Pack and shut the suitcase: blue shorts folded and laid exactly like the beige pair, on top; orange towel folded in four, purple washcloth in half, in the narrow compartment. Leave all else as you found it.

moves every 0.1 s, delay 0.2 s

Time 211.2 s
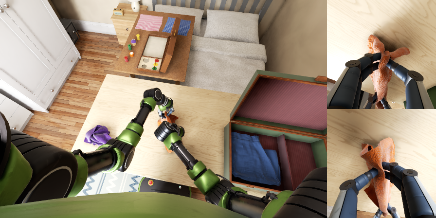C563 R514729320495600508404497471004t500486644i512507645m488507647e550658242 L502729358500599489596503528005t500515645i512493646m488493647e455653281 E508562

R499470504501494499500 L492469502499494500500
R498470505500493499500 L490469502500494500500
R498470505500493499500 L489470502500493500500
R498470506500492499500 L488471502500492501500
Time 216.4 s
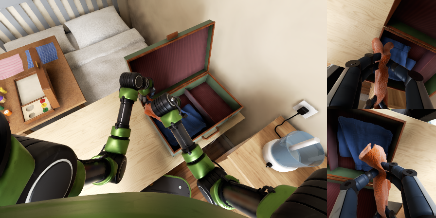C563 R508689338498600501438500422002t500487644i512505645m488507647e541656254 L478689363502600497565501576004t500515645i512493646m488493646e446656268 E508562

B505481429
B505483435
B504485442
B503487449
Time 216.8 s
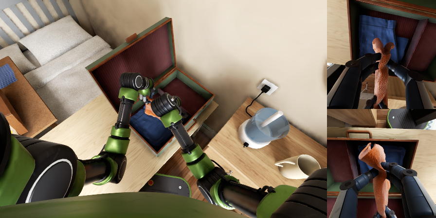C563 R508689338498600501438500422002t500487644i512505645m488507647e542656254 L478689364502600497565501576004t500515645i512493646m488493646e446656269 E508562

B503489457
B502491465
B502493473
L499499500 B501496482
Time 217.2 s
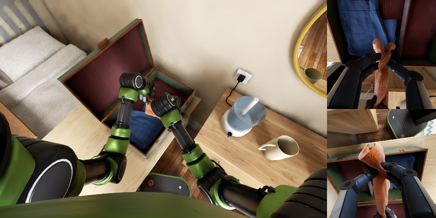C563 R508689338498600501438500422002t500487644i512505645m488507647e542656253 L478689364502600497565501576004t500515645i512493646m488493646e447656269 E508562

hold
hold
hold
hold
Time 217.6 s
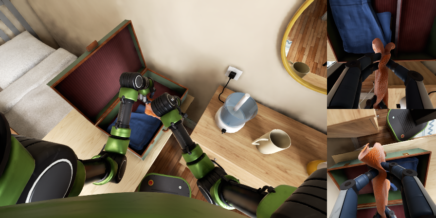C563 R508689338498600501438500422002t500487644i512505645m488507647e543656253 L478689364502600497565501576004t500515645i512493646m488493646e448656270 E508562

hold
hold
hold
R501499499500500500500 L501499499
